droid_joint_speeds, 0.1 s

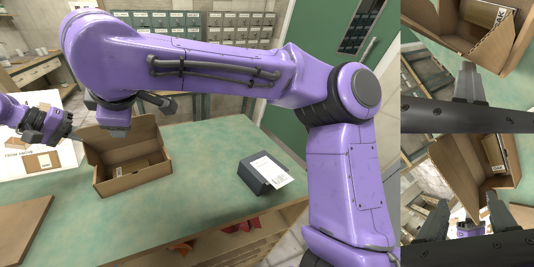R joints 140 24 85 98 -50 -97 29, 483 3 278, 65 13 -75, -75 28 -60, 57. L joints 103 38 97 68 -26 -93 64, 618 114 163, 11 -68 -73, -1 73 -68, 0. Torso joints 616. Base. Head -25 37. Camera 129 -37 467, 72 -34 -60, -43 -91 0

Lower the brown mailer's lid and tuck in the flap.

[-0.17, -0.58, 0.12, -0.64, 0.00, -0.09, -0.58, 0.39, 0.00, 0.00, 0.00, -0.01, 0.01, -0.01, 0.00, 1.00, -0.002, 0.000, 0.000, 0.00, 0.00, 0.00]
